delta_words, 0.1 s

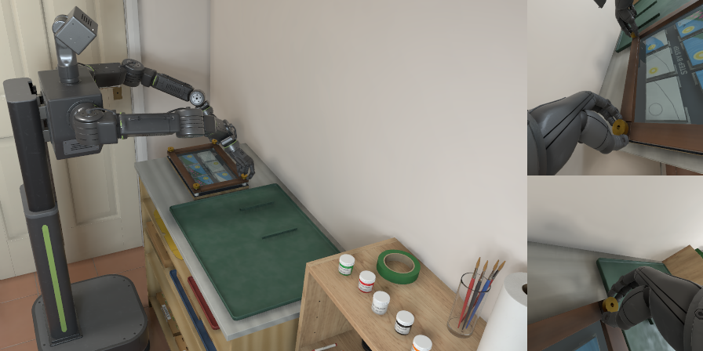R -12 1102 1798, 0 100 0, 90 -1 -43, 23, tips 12 20 105, 20 56 106, 5 56 105, -8 36 48, -19 35 43. L -150 1103 2077, -1 100 1, -91 -2 42, 23, tips 13 -22 105, 20 -57 105, 5 -57 105, -8 -36 47, -18 -35 43. Base. Camera 2000, 3 52 85, 100 -6 0

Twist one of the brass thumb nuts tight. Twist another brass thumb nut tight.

R left 2 down 1 ccw 26 tipleft 1 open 7t500496500i500506500m500504500r500500501l501499502 L left 1 up 1 near 2 ccw 25 tipright 1 open 5t500503499i500497500m500498500r500501500l500500500 B500500500
